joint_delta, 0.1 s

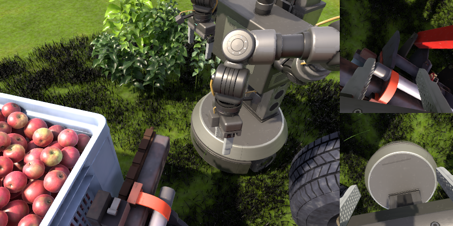R joints 141 9 -89 121 -66 47 -147, 315 -32 788, 0 0 -100, 0 -100 0, 110. L joints 148 33 -137 104 -77 35 124, 495 364 762, 6 14 -99, 34 93 15, 60. Torso joints 310. Camera 838 674 1384, -32 -58 -75, -87 49 -1

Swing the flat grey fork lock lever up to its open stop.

R499500500501501498501500 L450423470466553425355468 T501
